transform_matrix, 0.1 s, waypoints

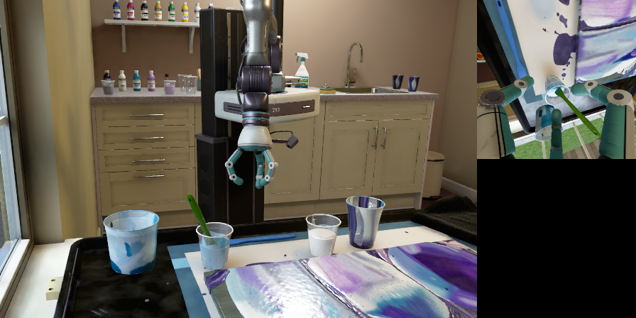R 321 -262 168, 23 -18 -96, 55 -79 28, 54, tips 0 -41 121, 25 14 112, -27 15 113. Camera 1030 -833 455, -78 58 -24, 59 80 2
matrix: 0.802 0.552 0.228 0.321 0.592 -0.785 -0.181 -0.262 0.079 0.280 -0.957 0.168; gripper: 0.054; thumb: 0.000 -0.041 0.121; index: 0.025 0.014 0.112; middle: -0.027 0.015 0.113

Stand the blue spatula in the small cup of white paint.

matrix: 0.650 0.732 0.205 0.310 0.759 -0.639 -0.126 -0.205 0.039 0.237 -0.971 0.144; gripper: 0.045; thumb: 0.000 -0.031 0.113; index: 0.024 0.013 0.111; middle: -0.024 0.014 0.111
